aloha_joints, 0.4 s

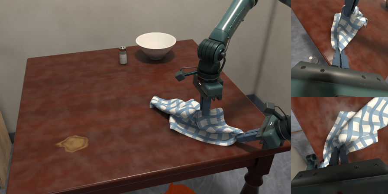R joints -51 129 29 104 -70 58 34, 440 -330 80, 0 1 -100, 1 -100 -1, 7. L joints 73 -9 -109 99 -164 65 86, 352 -231 31, 55 -57 -62, -72 -69 -1, 2. Torso joints 312. Camera 806 380 664, -20 -80 -56, -97 24 -1
[1.267, -0.161, -1.904, 1.733, -2.856, 1.132, 1.494, 0.02, -0.887, 2.254, 0.499, 1.820, -1.227, 1.009, 0.594, 0.06, 0.312]

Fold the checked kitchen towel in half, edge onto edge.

[1.284, -0.169, -1.918, 1.750, -2.852, 1.147, 1.520, 0.04, -0.914, 2.312, 0.532, 1.813, -1.205, 0.996, 0.637, 0.05, 0.311]
